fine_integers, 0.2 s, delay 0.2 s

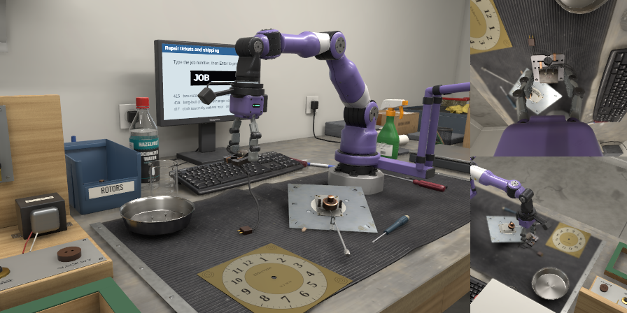R 419 16 152, 4 0 -100, -4 -100 0, 50. Camera 901 606 315, -60 -77 -22, -79 61 1
41897,1578,15185,31400,-669,647,5045

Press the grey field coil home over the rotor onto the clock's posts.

36668,4293,15921,31284,2584,650,4101
